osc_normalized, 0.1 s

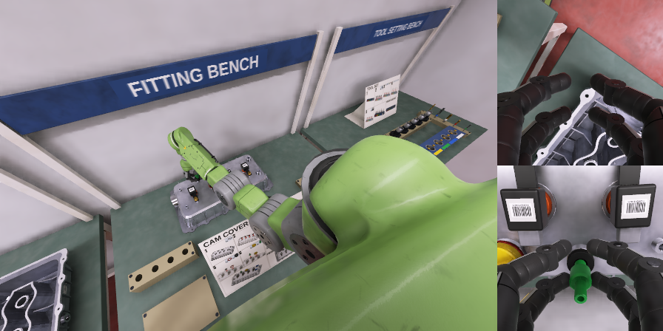R 632 -136 120, -1 0 -100, 14 99 0, 13, tips 19 -15 147, 18 14 146, -18 16 147, -18 -16 147. L 152 491 167, 0 0 -100, -41 91 0, 16, tips 18 16 147, 18 -16 147, -18 -16 147, -18 17 147. Base. Head -38 52. Camera 93 -46 814, 49 -38 -78, -61 -79 0

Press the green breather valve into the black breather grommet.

[-0.001, 0.002, -0.026, 0.000, 0.000, 0.000, 0.79, 0.000, 0.000, 0.000, 0.000, 0.000, 0.000, 0.000, -0.001, -0.006, 0.000, 0.000, 0.000, 0.000, 0.000, 0.000, 0.000, 0.000, 0.000, 0.74, 0.000, 0.000, 0.000, 0.000, 0.000, 0.000, 0.000, 0.000, 0.000, 0.000, 0.000, 0.000, 0.000, 0.000, 0.000, 0.000, 0.000]
